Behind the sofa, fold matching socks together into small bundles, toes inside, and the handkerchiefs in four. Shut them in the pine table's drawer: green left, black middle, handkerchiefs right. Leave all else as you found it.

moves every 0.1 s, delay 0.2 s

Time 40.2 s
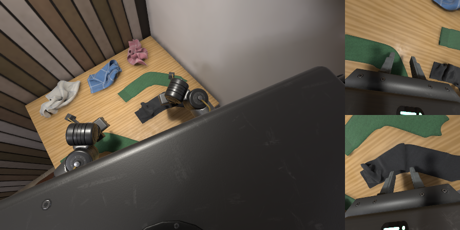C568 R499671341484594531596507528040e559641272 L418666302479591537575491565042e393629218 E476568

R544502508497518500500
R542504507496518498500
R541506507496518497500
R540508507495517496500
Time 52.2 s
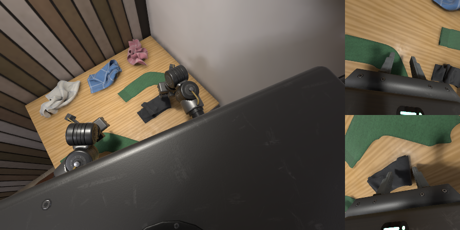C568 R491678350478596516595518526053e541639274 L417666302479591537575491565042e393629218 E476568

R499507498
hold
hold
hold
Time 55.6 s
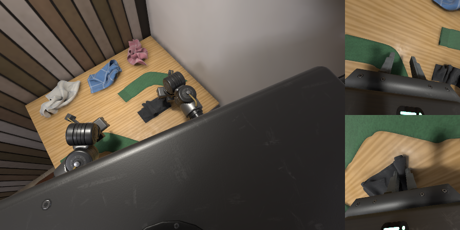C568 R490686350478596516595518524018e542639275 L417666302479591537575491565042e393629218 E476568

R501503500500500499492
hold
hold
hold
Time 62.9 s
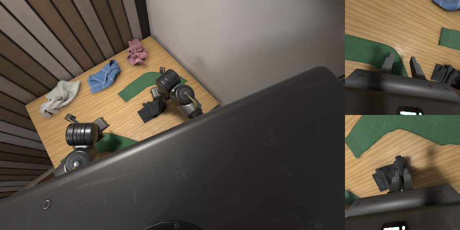C568 R483672344479595521590510543008e545639277 L417666302479591537575491565042e393629218 E476568

R485491488505488497500
R484495487504487497500
R483498486503487497500
R483500485503487497500
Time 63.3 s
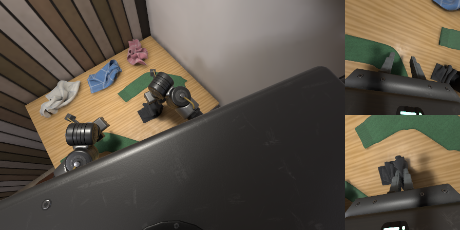C568 R477668339480595524582503557008e547639281 L417666302479591537575491565042e393629218 E476568

R483501485503487497500
R484505486502487496500
R485509487501487496500
R486512488501489497500
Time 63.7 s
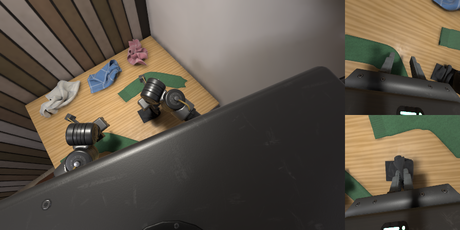C568 R470669333480595524570497571008e546639283 L417666302479591537575491565042e393629218 E476568

R487514489501490497500
R489516490501491497500
R491517491500492498500
R494515494500494499500
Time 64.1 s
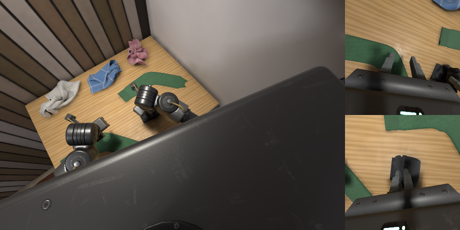C568 R465675328481595523559492580008e544638285 L417666302479591537575491565042e393629218 E476568

R496512496500496499500
hold
hold
R500501500
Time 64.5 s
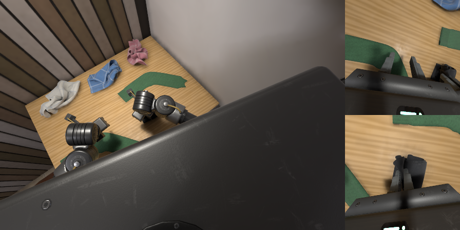C568 R463679327481596522554491584008e544638287 L417666302479591537575491565042e393629218 E476568

hold
hold
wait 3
R498501498
R496501496500500501503
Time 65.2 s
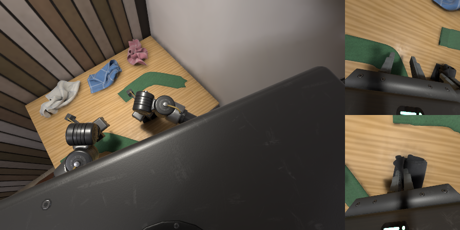C568 R463680327481596522554491584008e544638287 L417666302479591537575491565042e393629218 E476568

R493501493
R491501491500500501528
R490500489
R490499489500499500516
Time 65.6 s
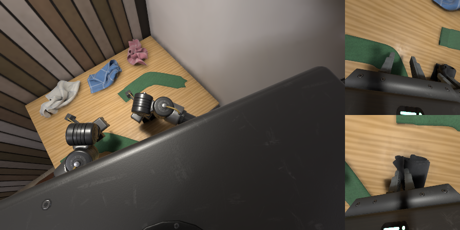C568 R460680324481596522554492584026e543637287 L417666302479591537575491565042e393629218 E476568

R490498490
R490498491500500500506
R492495491
R495492492500501500505
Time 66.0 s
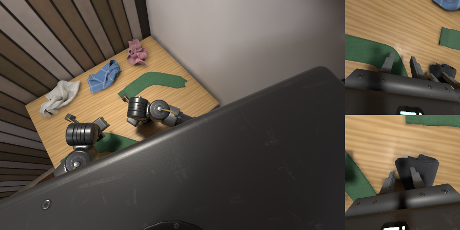C568 R456679320480596522554491584048e541637288 L417666302479591537575491565042e393629218 E476568

R499490495500501501500
R502488497500502503503
R505487498500502503500
R506487499501503503500
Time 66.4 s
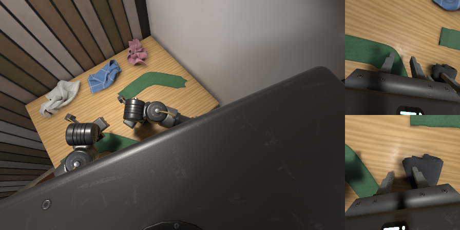C568 R455676318479595523555492583056e541637287 L417666302479591537575491565042e393629218 E476568

R506487500501503503500
R506488500501503504504
R507488501500503504500
R508489501500503503500
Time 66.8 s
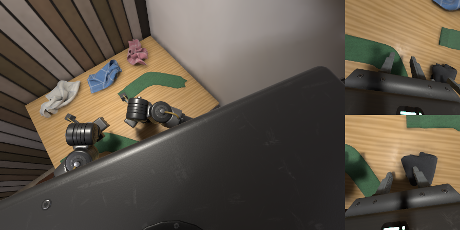C568 R457670317476594524559494581060e544638286 L417666302479591537575491565042e393629218 E476568

R507491502501503502500
R505493502501502502500
hold
hold
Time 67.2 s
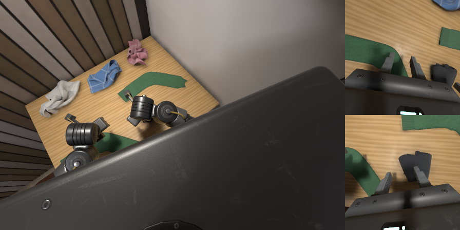C568 R460667318473593526562496578060e547638286 L417666302479591537575491565042e393629218 E476568

hold
R501500500499503500504
R501500501497507501510
R502500503496511502500
R503500504495514502506
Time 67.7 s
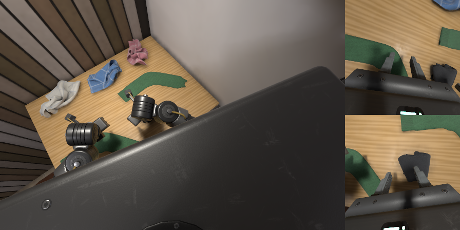C568 R460666318473593526564497577069e547638285 L417666302479591537575491565042e393629218 E476568

R503499504494516502500
R503499504494517503505
R503500504494517502500
R503500504494516502505
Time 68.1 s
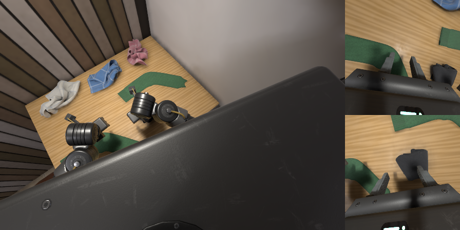C568 R461666320475594524578505562081e546638284 L417666302479591537575491565042e393629218 E476568

R503500504494516502500
R503500504494516501505
R502500504494517501500
R502500504495517501504
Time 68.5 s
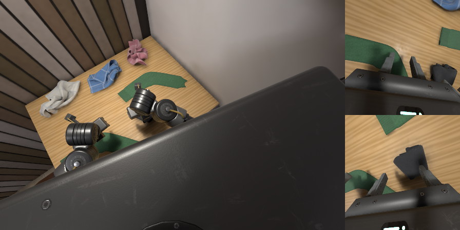C568 R463666321478595521590512542091e544638284 L417666302479591537575491565042e393629218 E476568

R503500503495517501500
R503500503495516501503
R502499504494516501500
R502499504494516501500
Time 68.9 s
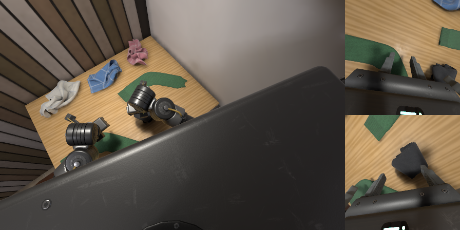C568 R464666323481596519597515519098e542638285 L417666302479591537575491565042e393629218 E476568

R502500503494517501500
R502500503495517500505
R502500503495517500500
R502501503495516500500
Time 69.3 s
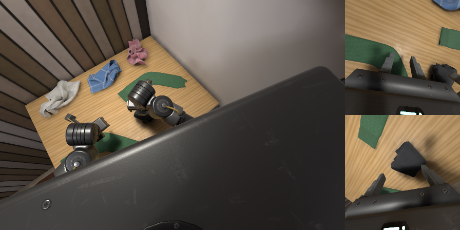C568 R464666324484598515598517494103e540637285 L417666302479591537575491565042e393629218 E476568

R502502503495516500500
R502503503495516499504
R501503503494517499500
R501504503494517499500
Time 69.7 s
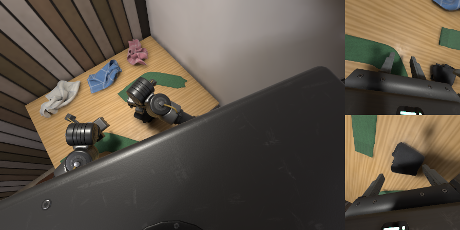C568 R465667325487599511594516470107e538637287 L417666302479591537575491565042e393629218 E476568

R502505502495516498500
R502505502495516498500
R501505502495516498500
R501506502495517498503
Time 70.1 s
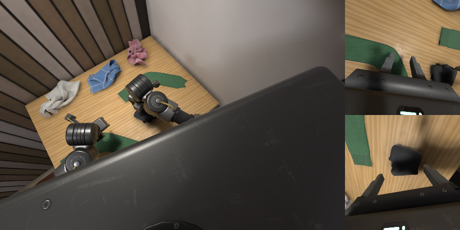C568 R466669326491599506585510448107e535636288 L417666302479591537575491565042e393629218 E476568

R501507502496517497500
R501506502496516497500
R501505502496513498500
R501504501497509498500
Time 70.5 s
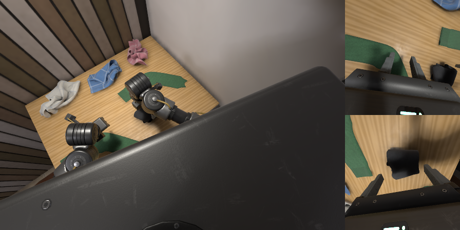C568 R466671327495600501570504429110e533635290 L417666302479591537575491565042e393629218 E476568

R500502501499505499500
R500500500
hold
hold
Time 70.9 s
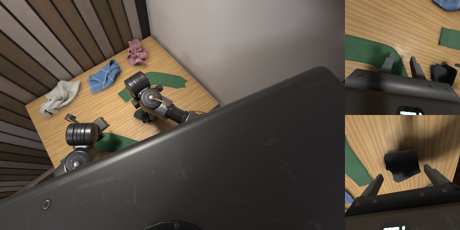C568 R466672328497600498562500421110e532634290 L417666302479591537575491565042e393629218 E476568

hold
R501503500
R503506501
R504510501
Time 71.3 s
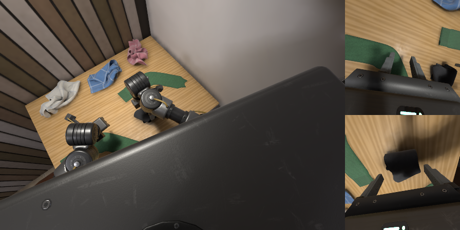C568 R466673328497600498562500421110e532634290 L417666302479591537575491565042e393629218 E476568

R504512501500500499500
R503514501501500499500
R502515501501500499500
R500515501501500498500
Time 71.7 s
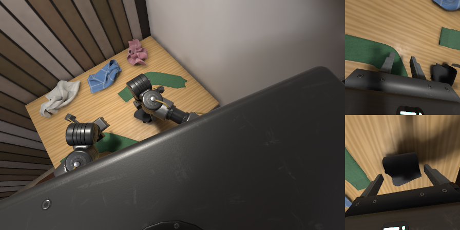C568 R468677328498600498562500421110e533635289 L417666302479591537575491565042e393629218 E476568

R498515503
R496513505501500499500
R496512505
R497510504
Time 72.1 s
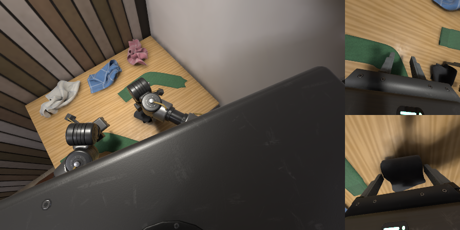C568 R467684329500600499562499421110e531634288 L417666302479591537575491565042e393629218 E476568

R499508501
R500504500
hold
hold
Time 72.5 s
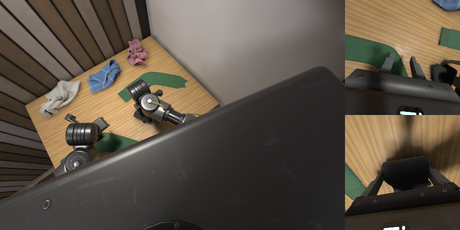C568 R467687330500600500562500421110e530634288 L417666302479591537575491565042e393629218 E476568

R500500500500500500489
hold
hold
hold
R500500500500500500489
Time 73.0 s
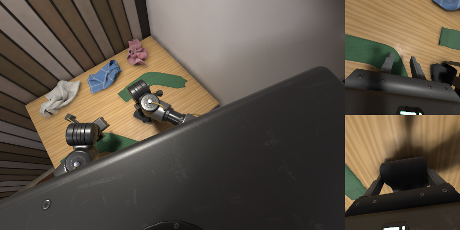C568 R467687330500600500562500421099e530634288 L417666302479591537575491565042e393629218 E476568

hold
hold
hold
R501500500500500500490
hold
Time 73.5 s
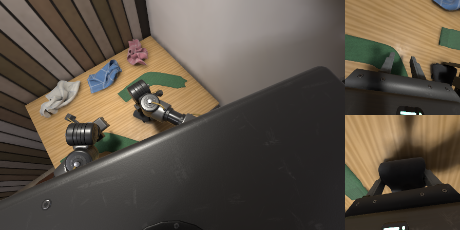C568 R466687330500600500562500421088e530634288 L417666302479591537575491565042e393629218 E476568

R500500500500500500497
R500500500
hold
hold
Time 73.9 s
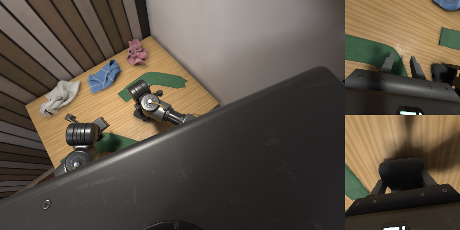C568 R467687330500600500562500422075e530634288 L417666302479591537575491565042e393629218 E476568

R500500500500500500490
hold
hold
hold
R500500500500500500490
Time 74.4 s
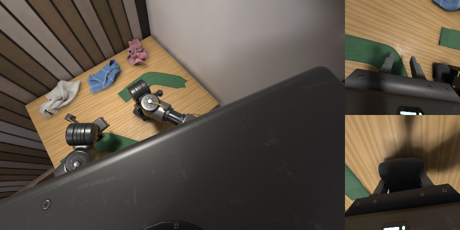C568 R467687330500600500562500422065e530634288 L417666302479591537575491565042e393629218 E476568

hold
R500500500500500500497
hold
hold
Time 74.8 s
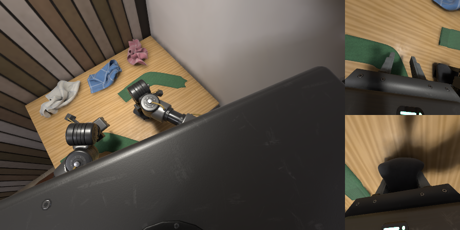C568 R467687330500600500562500422053e530634288 L417666302479591537575491565042e393629218 E476568

hold
hold
R500500500500500500493
hold
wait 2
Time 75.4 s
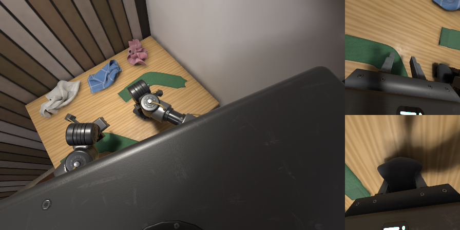C568 R466687330500600500562500421047e530634288 L417666302479591537575491565042e393629218 E476568

R501500500500500500493
hold
hold
hold
hold
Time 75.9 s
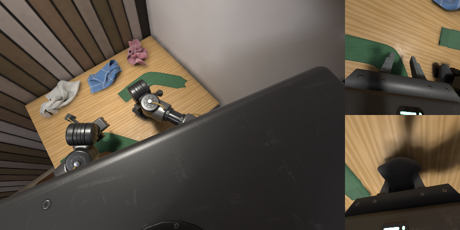C568 R467687330500600500562500422040e530634288 L417666302479591537575491565042e393629218 E476568

hold
R500499500
R504495501
R509491503
R518489505500500501503
R526489507501501501500
R531492507
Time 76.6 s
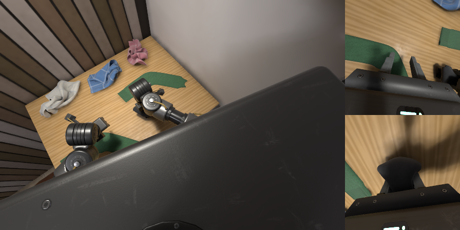C568 R470684331500600500562500422040e533635288 L418666302479591537575491565042e393629218 E476568

R533496508502500500497
R533498507502499500500
R532499508503500500500
R532499507503500499500
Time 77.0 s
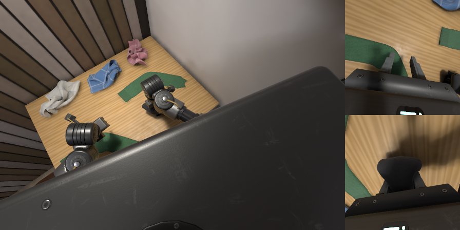C568 R483682334499600502562503421041e544637287 L417666302479591537575491565042e393629218 E476568

R533499508503500499500
R534500508502500499500
R533500508502500499500
R533500508
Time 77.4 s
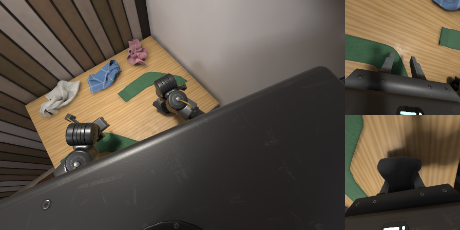C568 R496681337500600506562505422041e554639286 L417666302479591537575491565042e393629218 E476568

R533500509501500499500
R533501510501500498500
R533501510
R532502510501500498500
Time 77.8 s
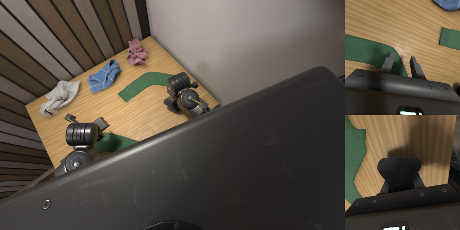C568 R510681341501600508562506422041e562639283 L417666302479591537575491565042e393629218 E476568

R532503510
R532505510501500499500
R530506508500500499500
R522510505498500499500
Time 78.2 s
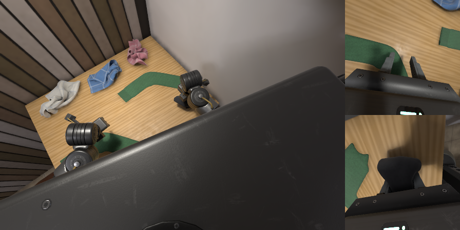C568 R523683345502600509562505422041e567639280 L417666302479591537575491565042e393629218 E476568

R513511503497501499500
R506508501
R502503501
hold
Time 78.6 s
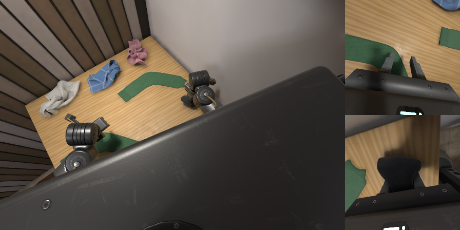C568 R530686347503600506561503421041e566640278 L417666302479591537575491565042e393629218 E476568

hold
hold
R500500500500500499522
hold
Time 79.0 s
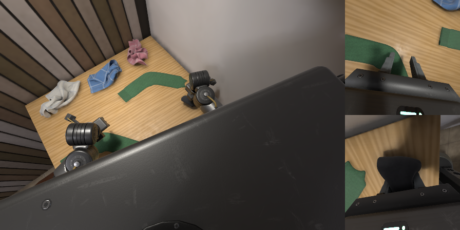C568 R530687347504600506561502421041e566640278 L417666302479591537575491565042e393629218 E476568

hold
hold
R500500500500500501521
hold
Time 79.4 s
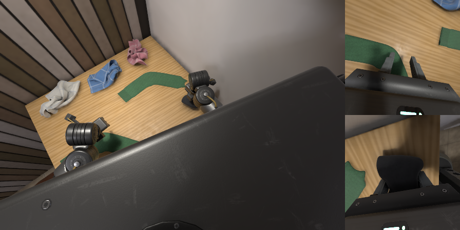C568 R530687347505600506561502421063e567639278 L417666302479591537575491565042e393629218 E476568

hold
hold
R500500500500500499521
hold
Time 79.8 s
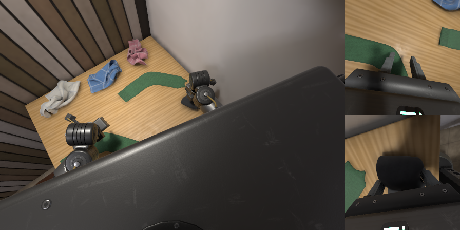C568 R530687347504600506561502421084e566640278 L417666302479591537575491565042e393629218 E476568

R500500500500500500500
hold
hold
hold
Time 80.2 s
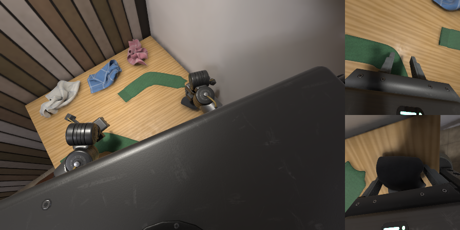C568 R530687347504600506561502421105e566640278 L417666302479591537575491565042e393629218 E476568

hold
R500491500501499501500 L502501507
R500480500503497502500e504500496 L505502515
R499468502506495503500 L510504526499500500500
R498463502507494504497 L513506534
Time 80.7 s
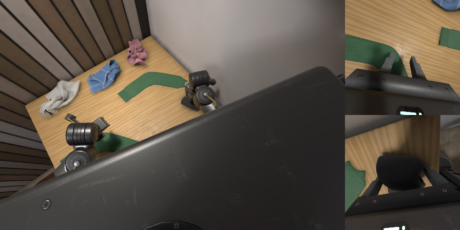C568 R530684347503600507562503422105e567640278 L418666304479591537575491565042e395630221 E476568

R495470505506492502500 L515507540499500501500
R493483508504491500500 L514506543499500501500
R487492514503489498489 L514505544498500500500
R482496520503487497473 L515505543498500500500
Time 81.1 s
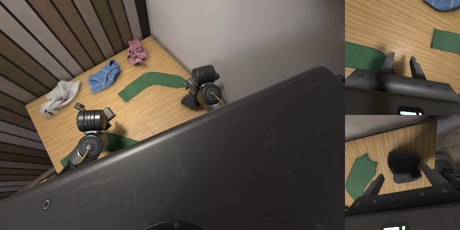C568 R528672348499599516569512429102e569639279 L423669318478591535575493565042e405633234 E476568

R478497526502486497500 L515505543498500500500
R475498529501485496485 L514506543498500500500
R475500531501484496500 L513507542497500500500
R477503531500483496487 L510507539497499501500
